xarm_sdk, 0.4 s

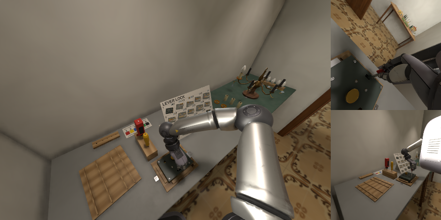R 333 -124 952, 1 0 -100, -91 -42 -1, 1, tips 13 33 105, 20 46 105, 5 47 105, -9 36 47. Base. Camera 133 -16 1512, 72 -13 -68, -17 -98 0
arm.set_servo_cartesian([333.3, -124.4, 952.0, -179.6, 0.1, -65.1])
arm.set_gripper_position(8)
arm.move_thumb(13.0, 33.3, 104.9)
arm.move_index(19.5, 46.5, 105.4)
arm.move_middle(5.1, 46.8, 105.1)
arm.move_ring(-8.6, 35.8, 46.8)
base.move(0.0, 0.0, 0.0)

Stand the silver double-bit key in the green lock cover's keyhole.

arm.set_servo_cartesian([333.8, -124.6, 943.3, -180.8, 0.3, -65.6])
arm.set_gripper_position(0)
arm.move_thumb(14.7, 43.4, 101.6)
arm.move_index(18.4, 40.5, 103.2)
arm.move_middle(4.6, 42.6, 103.0)
arm.move_ring(-8.6, 35.3, 47.2)
